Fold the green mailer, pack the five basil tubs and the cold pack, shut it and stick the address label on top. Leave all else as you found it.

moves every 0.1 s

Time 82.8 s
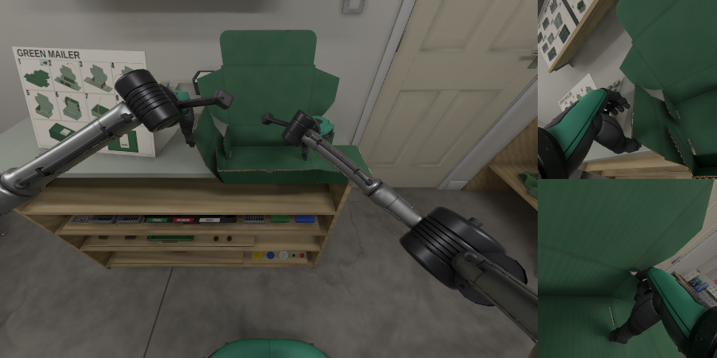C546 R535598383519594529548465580069t514488622i516600625m506544574r490540566l479539560e569575284 L452568355490594533523534409063t515492625i521414626m504413626r488413622l472410609e395559272 E500539

L501506507493504498500
Ri500491502 L502508509485509496500e501493505
L503507509485515497500e498492502
L504505508490521499500e494494496
Ri500492502m500501501 L504504506495525500500e491495492
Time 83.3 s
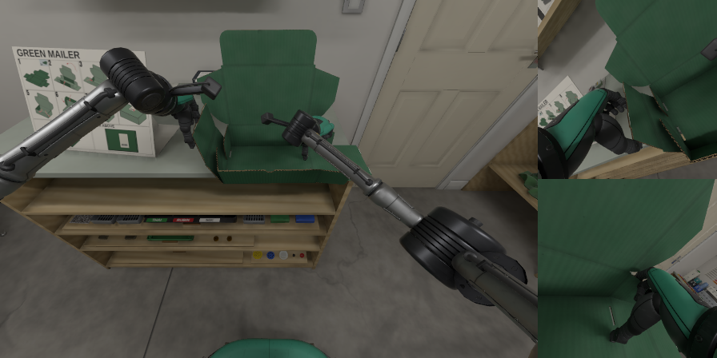C546 R535598383519594529548465580069t514488622i516599625m506544574r490540566l479539560e569575284 L453570356498599517504517402065t516493625i521414626m504413626r488413622l472410609e394557273 E500539

L504504505497526500500t500500499i500498500m500499500r500499500
L504504506498527499500t499501500
L503504507499527499500t499502500i500497500m500498500r500498500l501499500
L503505507500527499500t499502500
L502505507501527499500t499502500i501498500m500498500r500498500l500498499
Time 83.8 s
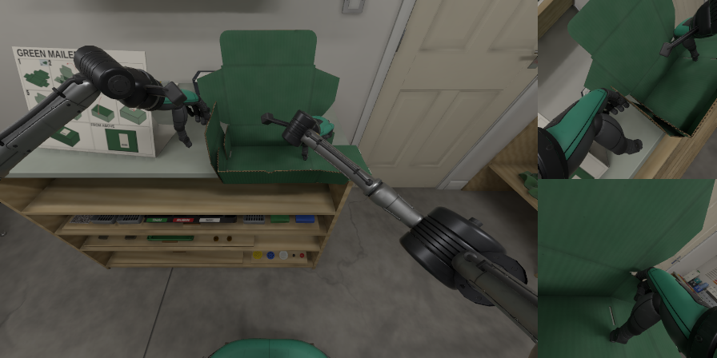C546 R535598383519594529548465580069t514488622i515600625m506544574r490540566l479539560e569575284 L456571357507599514457515411068t516495624i520411626m504412626r488411622l473409609e390556269 E500539

L502505508502527498500t499502500i501498499m500498500r500498500
Rm501501501 L503506508502527498500i501497499r500498500l500498499
L505507509502528497500t500502500i501496499m500498500r500497500l499496499
L507508509502528497500i501497500r500498500
L509510510502527496500t500504500i501494500m500496500r500496500l499493497
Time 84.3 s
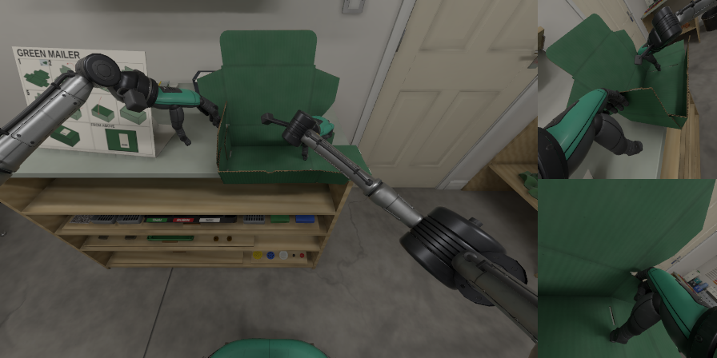C546 R535598383519594530548465580069t513488622i515600625m507544574r490540566l479539560e569575284 L458573359517598512421521443074t515497624i521407625m504409626r488408622l472409609e394558272 E500539

L511511510501527497500t500501500i501497501m500499500r500499500l500497499
L515514509500526498500t500506500i501492500m500494500r500494500l500494497
L519516508500525500500t500502500i501495500m500498500r500498500l500497499
Rm499501500 L519522507498520506500t500507500i501489499m500493500r500493500l499493497
Ri502492502 L517525506497514513500t500503500i501492499m500498500r500498500l499496498
